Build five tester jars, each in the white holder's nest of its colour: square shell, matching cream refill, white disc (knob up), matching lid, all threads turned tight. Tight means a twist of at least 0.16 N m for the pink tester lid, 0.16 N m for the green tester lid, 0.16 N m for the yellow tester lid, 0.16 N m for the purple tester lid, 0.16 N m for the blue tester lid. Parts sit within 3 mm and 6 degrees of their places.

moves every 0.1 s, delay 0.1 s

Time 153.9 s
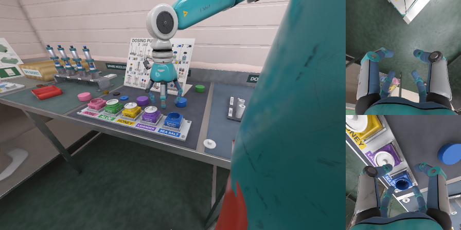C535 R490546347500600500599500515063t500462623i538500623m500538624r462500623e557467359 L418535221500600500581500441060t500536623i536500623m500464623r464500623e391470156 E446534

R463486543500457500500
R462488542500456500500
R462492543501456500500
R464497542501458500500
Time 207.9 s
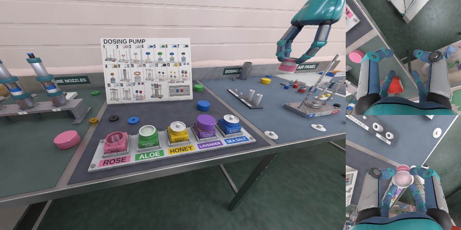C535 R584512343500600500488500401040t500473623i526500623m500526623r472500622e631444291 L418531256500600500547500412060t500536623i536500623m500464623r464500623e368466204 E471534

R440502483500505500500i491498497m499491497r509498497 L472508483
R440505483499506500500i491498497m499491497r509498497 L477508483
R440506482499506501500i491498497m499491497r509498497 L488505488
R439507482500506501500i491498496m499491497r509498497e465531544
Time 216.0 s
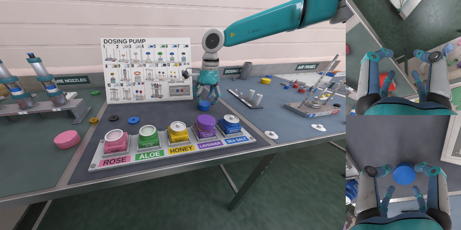C535 R534560363501600499569500573063t500462623i538500623m500539623r462500623e593483328 L407535249500600500547500412060t500536623i536500623m500464623r464500623e366465192 E471534

R501507499
hold
R500499500
hold
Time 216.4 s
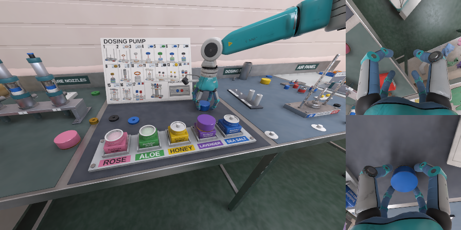C535 R535563363500600500569500573063t500462623i538500623m500539623r462500623e593484328 L407535249500600500547500412060t500536623i536500623m500464623r464500623e366465192 E471534

Rt500504500i496500500m500496500r504500500
R500498500i495500500m500495500r505500500
R500498500500499501500t500505500i495500500m500495500r505500500
R500498500500498501500t500505500i495500500m500495500r505500500
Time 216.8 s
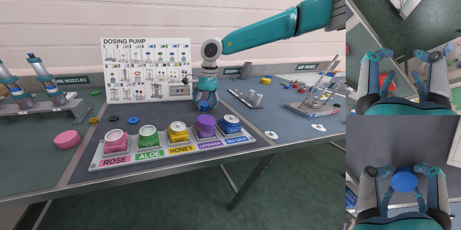C535 R534563363500600500569500573056t500465623i535500623m500535623r465500623e593484328 L407535249500600500547500412060t500536623i536500623m500464623r464500623e366465192 E471534

R500499500500498500500t500505500i495500500m500495500r505500500
R500498500500500500500t500505500i495500500m500495500r505500500
R500496499500502500500t500502499i496500499m500496499r504500499
R501490499t500505498i491500497m500490497r509500497e501492501
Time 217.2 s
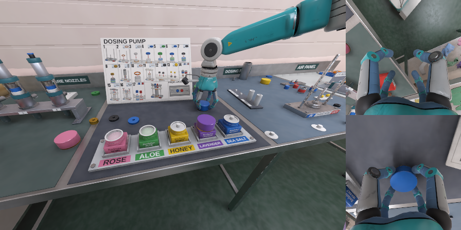C535 R534563363500600500568501574050t500469623i532500624m500533624r468500624e593484328 L407535249500600500547500412060t500536623i536500623m500464623r464500623e366465192 E471534

R501482499501500500500t500509497i486500495m500485495r514500495
R502472495501493500500
R504465489500484500500
R507468481500472500500
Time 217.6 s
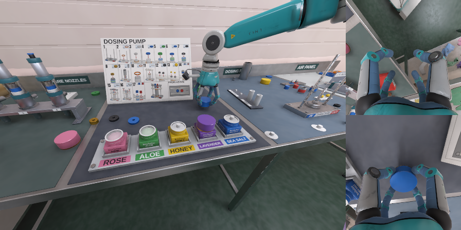C535 R535555362500600500563500578049t500470623i531500623m500532623r469500623e596477328 L407535249500600500547500412060t500536623i536500623m500464623r464500623e366465192 E471534

R509476474500463500500
R511481471500458499500
R511484472500458499500
R510486472499458500500
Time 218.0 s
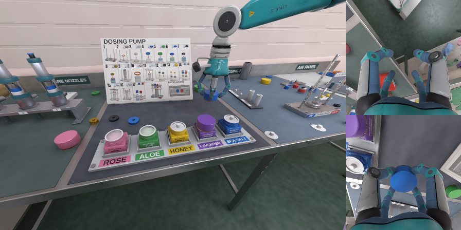C535 R539545351500600501513499599049t500470623i531500623m500532623r469500623e604471324 L407535249500600500547500412060t500536623i536500623m500464623r464500623e366465192 E471534

R510487472499457500500
R510487472500457499500
R510488471500457499500
R510489471500457500500
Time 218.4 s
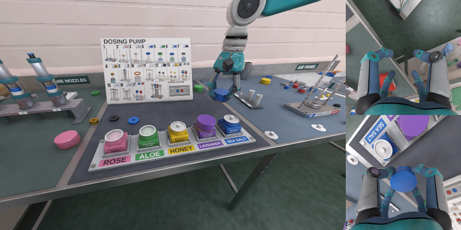C535 R543540341500600500459500591049t500470623i531500623m500532623r469500623e610467321 L407535249500600500547500412060t500536623i536500623m500464623r464500623e366465192 E471534

R510492472500457500500
R510499474500459499500e509491492
R509507477499464499500
R505515486499478500500
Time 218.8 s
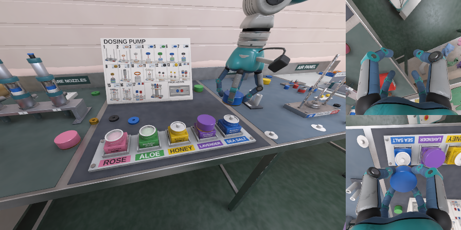C535 R547538328500600501410500543049t500470623i531500623m500532623r469500623e616463316 L407535249500600500547500412060t500536623i536500623m500464623r464500623e366465193 E471534

R502519494500492500500 L500499500
R501513498
R500505500
hold
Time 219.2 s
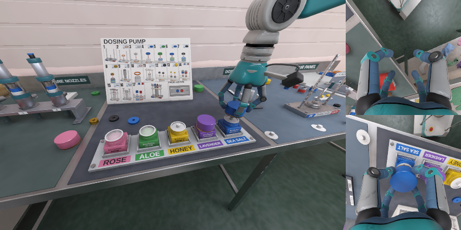C535 R548545325500600500405500531049t500470623i531500623m500532623r469500623e615466316 L407535249500600500547500412060t500536623i536500623m500464623r464500623e366465192 E471534

hold
hold
R500503499
R499507499
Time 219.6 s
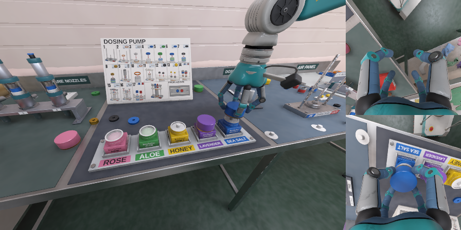C535 R548545325500600500405500531049t500470623i531500623m500532623r469500623e615466317 L407535249500600500547500412060t500536623i536500623m500464623r464500623e366465192 E471534

R499509499
R500510499
R501510500
R501510500
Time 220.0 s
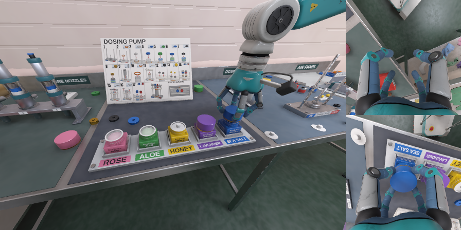C535 R548550325500600500405500532049t500470623i531500623m500532623r469500623e614469317 L407535249500600500547500412060t500536623i536500623m500464623r464500623e366465192 E471534

R500508499
R500506499
hold
hold
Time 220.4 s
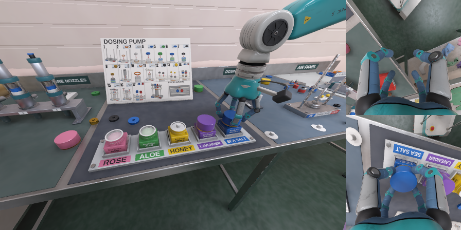C535 R548553325500600500405500531049t500470623i531500623m500532623r469500623e614471318 L407535249500600500547500412060t500536623i536500623m500464623r464500623e366465192 E471534

hold
R501500500500515500500
R501500500500532500500
R501501500500546500500
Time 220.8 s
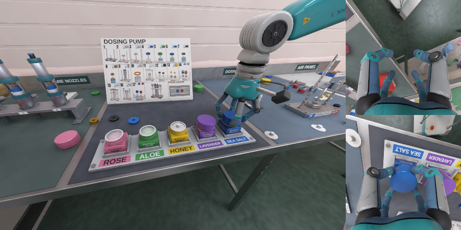C535 R548553325500600500411500545049t500470623i531500623m500532623r469500623e614471318 L407535249500600500547500412060t500536623i536500623m500464623r464500623e366465193 E471534

R501501500500554501500
R501500500500557501500
R501500500500557500500e500502500
R501501500500557500500
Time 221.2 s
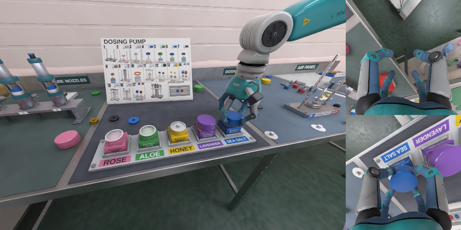C535 R548553325500600500467500595049t500470623i531500623m500532623r469500623e615473317 L407535249500600500547500412060t500536623i536500623m500464623r464500623e366465193 E471534

R501501500501557500500
R501500500501558500500
R501500500500558500500
R501501500500557501500
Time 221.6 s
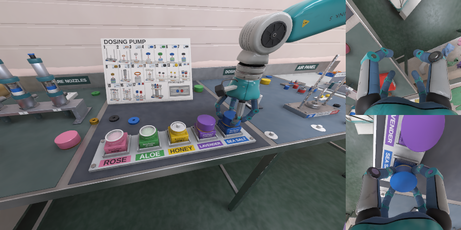C535 R548553325500600500548500588048t500470623i531500623m500531623r469500623e615475317 L407535249500600500547500412060t500536623i536500623m500464623r464500623e366466193 E471534

R501501500500557501500e501502499
R502500500500557500500
R502500500500557500500
R501501500500558500500
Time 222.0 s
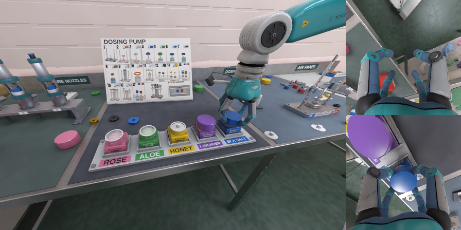C535 R548553325500600500597500524048t500469623i531500623m500531623r469500623e616476316 L407535249500600500547500412060t500536623i536500623m500464623r464500623e366465193 E471534

R502501499500558500500
R502500499500557500500
R501501499500557500500
R501501499500557500500e500502500
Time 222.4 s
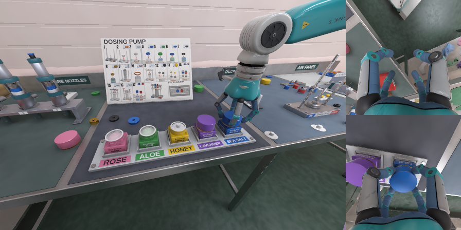C535 R548554325500600500583500444048t500469623i531500623m500531623r469500623e616478316 L407535249500600500547500412060t500536623i536500623m500464623r464500623e366465192 E471534

R502500499500558500500
R501500499500558500500
R501501499500557500500
R501501499500558500500
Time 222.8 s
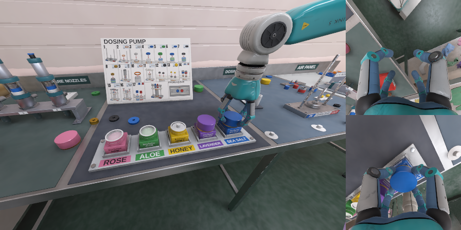C535 R548554325500600500513500401048t500470623i531500623m500531623r469500623e617480315 L407535249500600500547500412060t500536623i536500623m500464623r464500623e366465192 E471534

R501500499500557500500
R501500499500557501500
R501501499500557501500
R501500499500558500500t500509497i487499496r513499496e501504499
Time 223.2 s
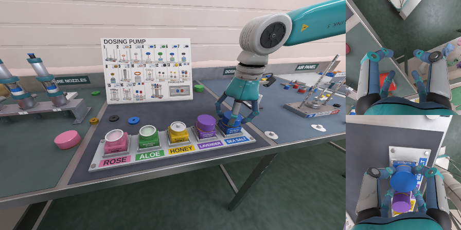C535 R548554325500600500435500424048t500470623i531500623m500531623r469500623e617482314 L407535249500600500547500412060t500536623i536500623m500464623r464500623e366465192 E471534

R501500499500553500500i487499496r513499496
R501501499500534500500i487499496r513499496
Ri487499496r513499496
Ri487499496r513499496
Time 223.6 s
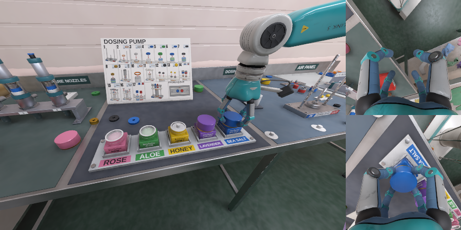C535 R548554325500600500403500475048t500470623i531500623m500532623r469500623e617483314 L407535249500600500547500412060t500536623i536500623m500464623r464500623e366465193 E471534

Ri487499496r513499496
Rt500507498i490499498m500490498r510499498
Rt500502499i497500499m500496499r503500499
R501500500500498500500t500499500i501500500m500501500r499500500
R500500500500497500500t500498500i502500500m500502500r498500500
R500500499500495500500t500497500i503500500m500503500r497500500
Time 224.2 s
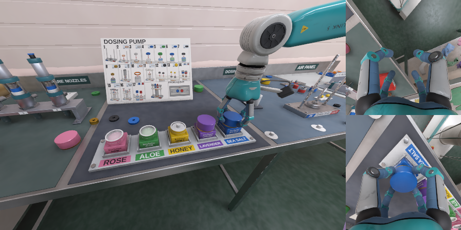C535 R548554325500600500403500474052t500468623i533500623m500534623r467500623e617483314 L407535249500600500547500412060t500536623i536500623m500464623r464500623e366465193 E471534

R500500499500484500500t500496500i503500500m500503500r496500500
R500499499500470500500i503500500r497500500
R500498500500456500500t500497500m500502500
R500498500500447500500i502500500r499500500
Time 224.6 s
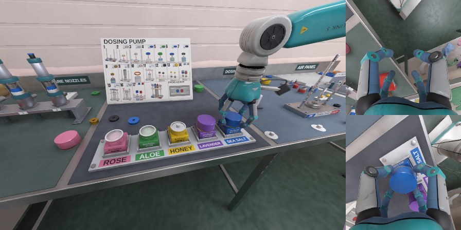C535 R548554325500600500422500437059t500464623i536500623m500536623r464500623e617483314 L407535249500600500547500412060t500536623i536500623m500464623r464500623e366465192 E471534

R501499500500443499500
R501499499500442499500
R500498500500442500500e497492503
R500498499500442500500
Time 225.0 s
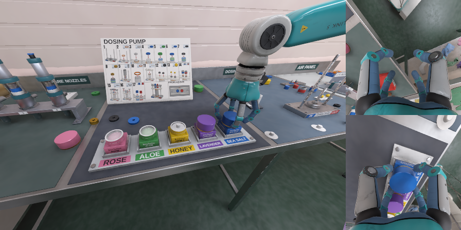C535 R548554325500600500495500400060t500463623i537500623m500537623r464500623e617480315 L407535249500600500547500412060t500536623i536500623m500464623r464500623e366465192 E471534

R500499500500442500500
R500499499500441500500
R500499500500442500500
R501499499500442499500
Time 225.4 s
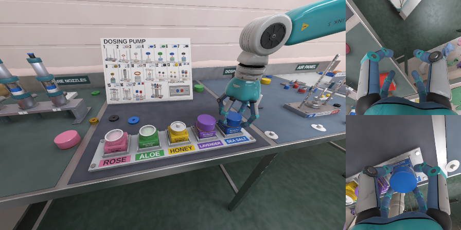C535 R548554325500600500573500431060t500463623i537500623m500537623r463500623e616478316 L407535249500600500547500412060t500536623i536500623m500464623r464500623e366465192 E471534

R501499500500442499500
R500498500500445500500e498494502
R500499500500465500500
hold
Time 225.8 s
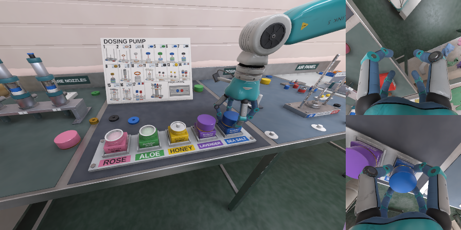C535 R548554325500600500600500494060t500463623i537500623m500537623r463500623e616477316 L407535249500600500547500412060t500536623i536500623m500464623r464500623e366465192 E471534

R501499499500498500500
hold
hold
R500499499500501500500t500503500i496500500m500496500r504500500
